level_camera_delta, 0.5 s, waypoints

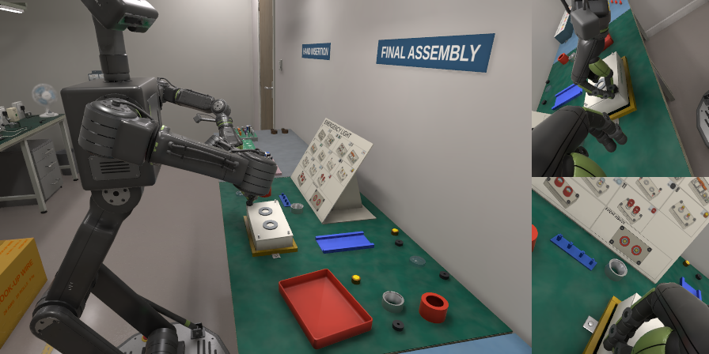R -64 477 1011, 0 100 4, 98 0 21, 0, tips 14 49 120, 23 47 124, 10 55 126, -10 43 56, -22 42 51. L -151 413 1192, 0 100 -1, -42 0 91, 61, tips 15 -9 125, 23 -85 126, 6 -84 125, -10 -40 66, -22 -39 60. Base. Camera 564, 0 37 93, 100 1 0

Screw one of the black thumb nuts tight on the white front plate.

R501505487495503500517t501477504i501519502m497516500r500496506l501498507 L499500501500500500501t500500500i500500499r500500500l500500500 B500500501
